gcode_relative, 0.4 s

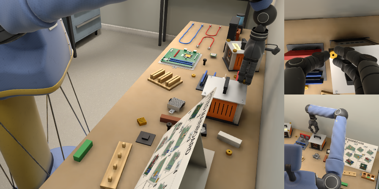R 933 -123 137, 0 1 -100, -54 -84 -1, 6, tips 0 -15 176, 15 14 177, -15 14 177. Base. Camera 463 -979 662, 4 82 -57, 100 -4 1

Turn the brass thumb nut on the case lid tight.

G91 G1 X1.0 Y-0.5 Z0.0 A-0.2 B-0.2 C-39.4 S0.0
M100 (thumb) 0.0 -3.0 1.4
M100 (index) 0.0 1.5 0.9
M100 (middle) 0.0 2.0 0.9
